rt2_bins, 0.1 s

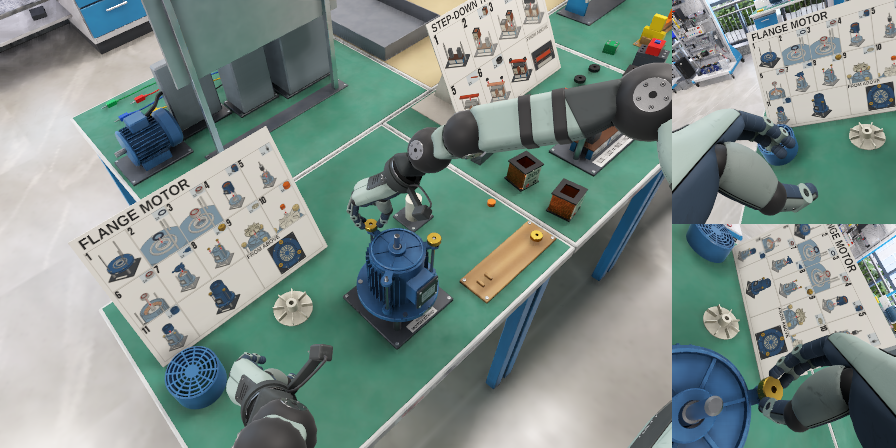R 631 -81 190, 1 0 -100, 79 61 0, 18, tips 11 25 104, 20 55 105, 6 56 105, -9 34 50. L 502 225 229, 22 -46 -86, -90 -43 0, 38, tips 13 -14 104, 20 -65 106, 5 -65 106, -8 -34 56. Base. Camera 180 297 902, 53 -35 -77, -64 -76 -10

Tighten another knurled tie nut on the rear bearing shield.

0 128 129 128 129 128 86 245 128 128 128 128 128 128 128 128 128 128 128 128 128 128 128 128 128 128 134 128 128 128 128 128 128 128 128 128 128 128 128 128 128 128
